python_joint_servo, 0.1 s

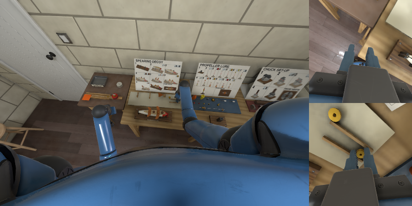R joints 10 20 70 0 -90 -45, 549 -301 31, 0 0 -100, 57 -82 0, 17. L joints 6 -9 124 0 -91 0, 456 254 158, 42 4 -91, 10 -99 0, 28. Torso joints 775. Camera 95 -10 863, 48 -7 -87, -15 -99 0
right.servo_j([0.181, 0.349, 1.223, 0.000, -1.571, -0.788])
right.gripper.move(0.017)
left.servo_j([0.102, -0.151, 2.173, 0.001, -1.588, 0.003])
left.gripper.move(0.028)
torso.move(0.775)

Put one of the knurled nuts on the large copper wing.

right.servo_j([0.181, 0.345, 1.262, 0.000, -1.607, -0.797])
right.gripper.move(0.000)
